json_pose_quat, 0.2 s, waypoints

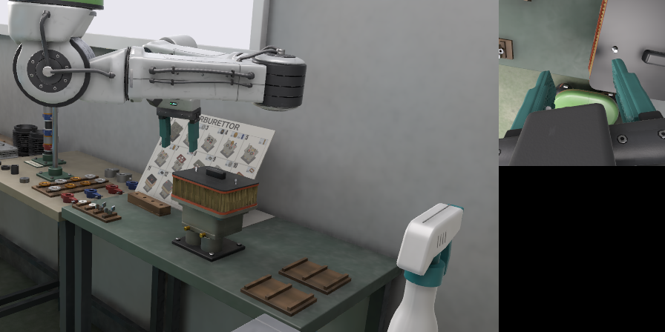R 725 137 1042, 14 5 -99, 36 -93 0, 64. Base. Camera -104 -782 1306, 75 62 -24, 65 -75 8
{"arm": {"position": [0.725, 0.137, 1.042], "rotation": [0.013, -0.980, -0.184, -0.076], "gripper": 0.064}, "base": [0.000, 0.000, 0.000]}

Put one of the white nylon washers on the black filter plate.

{"arm": {"position": [0.712, 0.190, 1.022], "rotation": [0.021, -0.940, -0.336, -0.056], "gripper": 0.063}}
